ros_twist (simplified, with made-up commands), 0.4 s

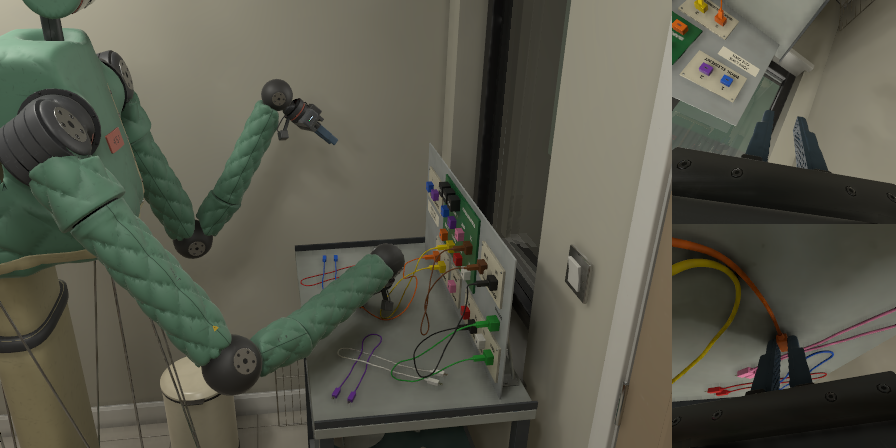R 701 67 17, -26 47 -84, -87 -48 0, 11. L 663 403 367, 72 8 -69, -30 93 -20, 24. Base. Camera 501 -1434 983, 8 90 -44, 99 -10 -2

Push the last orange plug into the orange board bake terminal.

right_twist: {linear: {x: 0.032, y: -0.052, z: 0.122}, angular: {x: 0.00, y: 0.00, z: 0.00}}
right_gripper: {position: 0.000}
left_twist: {linear: {x: 0.000, y: -0.001, z: 0.000}, angular: {x: 0.00, y: 0.00, z: 0.00}}
left_gripper: {position: 0.024}
cmd_vel: {linear: {x: 0.000, y: 0.000}, angular: {z: 0.000}}
